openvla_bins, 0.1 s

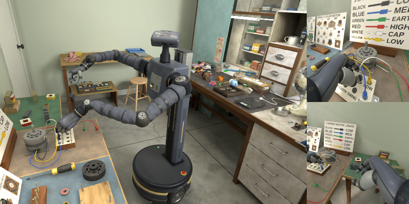R -534 -124 1372, 4 99 -15, -90 -3 -43, 8, tips 15 30 124, 15 63 125, 6 43 74, -10 40 66, -22 39 59. L -524 159 1119, -59 68 44, 36 -27 89, 0, tips 14 -36 124, 17 -57 125, 7 -45 63, -10 -43 56, -22 -42 51. Base. Camera 722, 4 -90 -43

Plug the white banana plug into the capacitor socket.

128 128 128 128 128 128 22 128 128 128 128 128 128 128 128 128 128 128 128 128 128 128 128 128 128 128 127 128 0 128 124 126 129 132 125 128 128 128 128 128 128 128 128 128 128 128 128
